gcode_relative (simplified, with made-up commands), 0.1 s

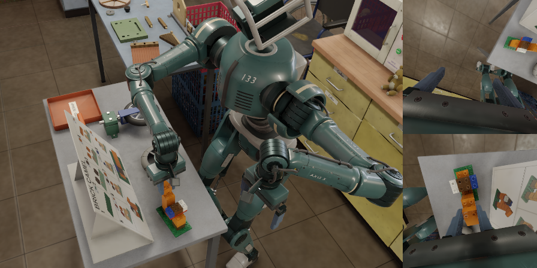R 435 90 131, 0 0 -100, 100 -1 0, 30. L 322 372 278, 0 0 -100, 0 -100 0, 110. Base. Camera 811 729 1129, -43 -55 -71, -82 57 5

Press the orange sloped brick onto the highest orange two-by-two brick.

T1 G91 G1 X-0.4 Y0.1 Z-2.0 A0.0 B0.0 C0.0 S20.2
